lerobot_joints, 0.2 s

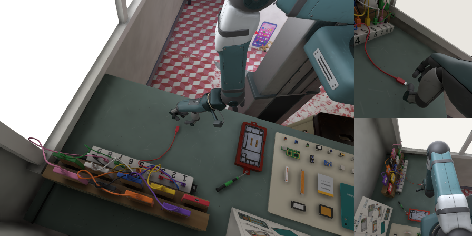R joints 103 80 117 -61 19, -11 -411 831, 16 -19 -97, -47 -88 9, 10, tips 17 30 107, 18 65 108, 6 44 74. Torso joints 863. Base. Camera 343 -538 1599, -43 13 -89, 14 99 7
{"j1.pos": 103.2, "j2.pos": 80.0, "j3.pos": 116.8, "j4.pos": -60.9, "j5.pos": 19.1, "grip.pos": 10, "thumb_x.pos": 17.4, "thumb_y.pos": 29.6, "thumb_z.pos": 106.6, "index_x.pos": 17.6, "index_y.pos": 64.9, "index_z.pos": 108.3, "middle_x.pos": 6.1, "middle_y.pos": 43.8, "middle_z.pos": 74.0, "t1.pos": 863.2, "forward.pos": 0.0, "left.pos": 0.0, "turn_left.pos": 0.0}

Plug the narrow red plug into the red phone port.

{"j1.pos": 102.2, "j2.pos": 80.5, "j3.pos": 115.2, "j4.pos": -59.3, "j5.pos": 18.5, "grip.pos": 10, "thumb_x.pos": 17.3, "thumb_y.pos": 29.4, "thumb_z.pos": 106.6, "index_x.pos": 17.6, "index_y.pos": 64.9, "index_z.pos": 108.2, "middle_x.pos": 6.1, "middle_y.pos": 43.7, "middle_z.pos": 74.2, "t1.pos": 863.2, "forward.pos": 0.0, "left.pos": 0.0, "turn_left.pos": 0.0}
